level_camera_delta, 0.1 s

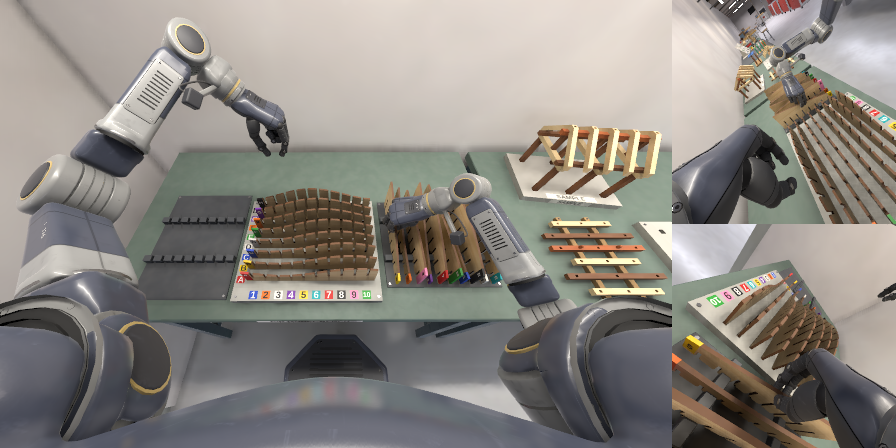R 182 581 359, 0 98 21, -100 0 -1, 1, tips 15 39 124, 24 55 125, 6 55 126, -10 41 57, -21 41 52. L -154 375 454, 0 100 -5, -100 0 0, 10, tips 15 -29 124, 15 -64 125, 7 -44 74, -10 -40 66, -22 -39 59. Base. Head 0 57. Camera 664, 0 84 54, 100 0 0

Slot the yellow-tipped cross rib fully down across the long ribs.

R500495500500500500499t502520492i498490496m500490495r499500500l500501499 L500500500500500500501t500500501i500499501m500500500r500500500l500500500 B500500500
